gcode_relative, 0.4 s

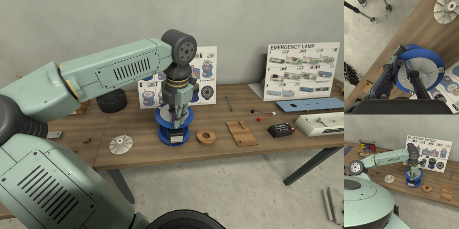R 595 85 150, 0 0 -100, 51 86 0, 18. Base. Camera 237 18 514, 71 16 -68, 22 -98 0

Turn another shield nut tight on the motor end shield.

G91 G1 X-1.1 Y0.1 Z0.9 A0.0 B0.0 C51.2 S18.3
